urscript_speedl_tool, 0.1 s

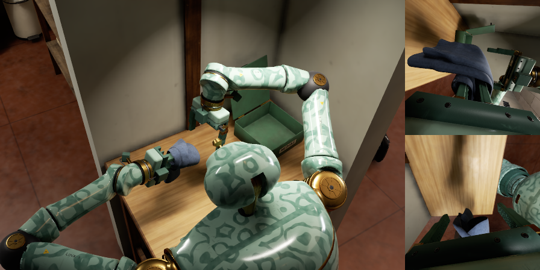R 21 925 846, -12 98 -13, 68 -1 -74, 110. L -57 946 780, 72 30 62, 27 -95 14, 16. Base. Camera 1221, 1 74 68, 100 -1 0

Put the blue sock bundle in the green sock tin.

speedl(in_tool([0.000, 0.000, 0.000, 0.00, 0.00, 0.00]), a=5) # right
rq_move(1) # right
speedl(in_tool([0.002, 0.009, 0.000, 0.05, 0.26, 0.76]), a=5) # left
rq_move(219) # left
set_base([0.000, 0.000, 0.00])
